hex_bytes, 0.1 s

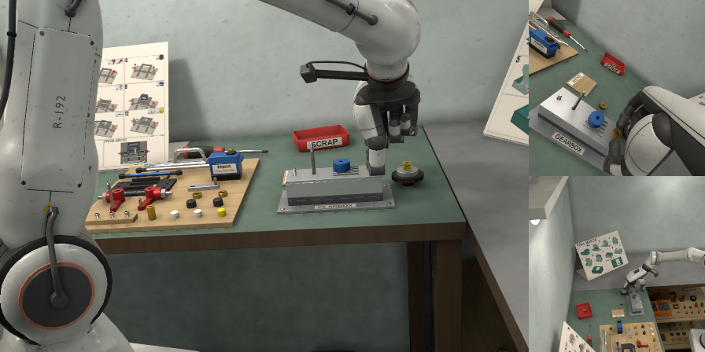R 154 346 931, 1 100 2, 13 -2 99, 13, tips 25 42 154, 25 91 156, 9 63 97, -14 58 85, -32 58 77. Base. Camera 400, -4 34 94, 99 11 0

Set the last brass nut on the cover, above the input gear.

80C812799802800847E6A80080080080180980D8007F88198007F2821800800800800800800
